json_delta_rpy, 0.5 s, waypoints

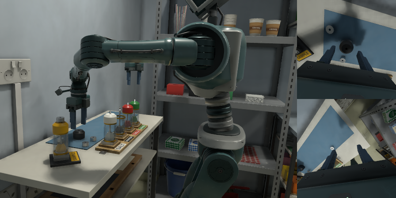R 473 -367 207, 0 0 -100, -49 -87 0, 65. L 539 117 70, 0 0 -100, 1 -100 0, 68. Base. Camera -21 978 369, 28 -94 -18, -96 -29 5

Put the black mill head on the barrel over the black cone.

{"right": {"position": {"x": 0.0, "y": 0.2, "z": 0.2}}, "left": {"position": {"x": -0.3, "y": 0.7, "z": -42.6}}, "base": {"forward": -0.1, "left": 0.0, "turn_left": 0.0}}
